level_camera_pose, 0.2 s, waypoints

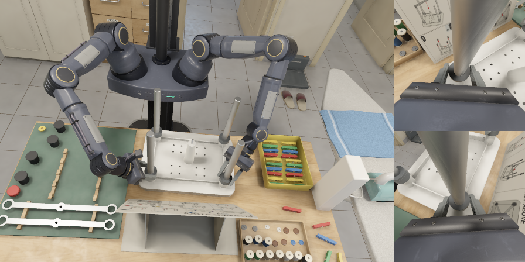R -60 985 542, 64 71 31, 45 0 -90, 49. L 241 985 532, -44 70 -56, -78 0 62, 49. Base. Camera 1061, 10 79 61, 99 -13 0
R485746385564571531545500410049 L560746383456570444422500562049 B500500500

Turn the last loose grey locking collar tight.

R485746386570571509513500401046 L560746383440570462446500584046
